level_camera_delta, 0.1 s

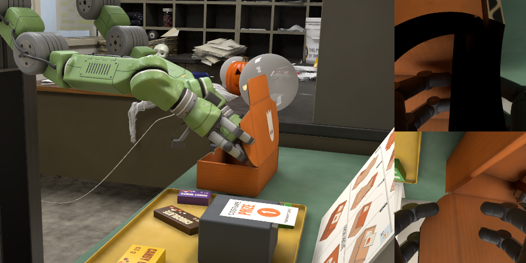R 109 258 1033, 81 57 14, -18 0 98, 48, tips 19 -32 131, 18 32 131, -18 31 130, -18 -35 131. L 191 346 1222, 71 66 -26, 34 0 94, 11, tips 19 11 129, 18 -16 126, -18 -11 129, -18 11 128. Base. Camera 369, 1 22 98, 100 -3 0

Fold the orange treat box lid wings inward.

R494503527500510500501t500500500i500500500m500500500r500503498 L498510503499498496489t500494497i500501500m500510495r500492496 B500500500
